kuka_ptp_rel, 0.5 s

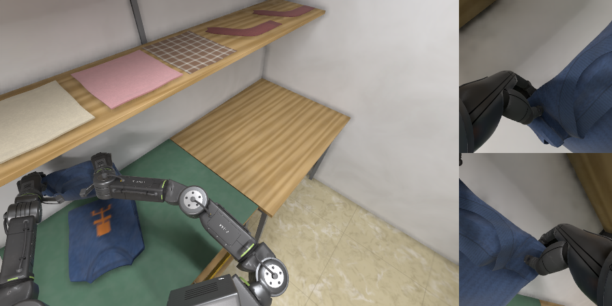R joints 105 -3 -100 44 38 -58 77, 776 6 1068, 60 -9 -80, 78 -15 60, 6, tips 20 35 102, 16 56 106, 4 51 105, -11 46 101, -23 49 92. L joints 104 23 -104 42 83 -22 22, 824 197 1070, 60 -9 -79, -78 15 -61, 7, tips 11 -34 102, 18 -54 105, 3 -52 105, -11 -50 103, -23 -49 92. Torso joints 597. Base. Camera 45 -16 1766, 49 -44 -75, -65 -76 2

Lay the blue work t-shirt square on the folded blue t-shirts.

R: PTP_REL {A1 -2.01, A2 0.22, A3 0.78, A4 -0.01, A5 -3.71, A6 0.59, A7 1.54}
R: GRIP(0.0)
L: PTP_REL {A1 -1.34, A2 -0.50, A3 -0.61, A4 -0.65, A5 -2.57, A6 2.43, A7 2.92}
L: GRIP(0.0)
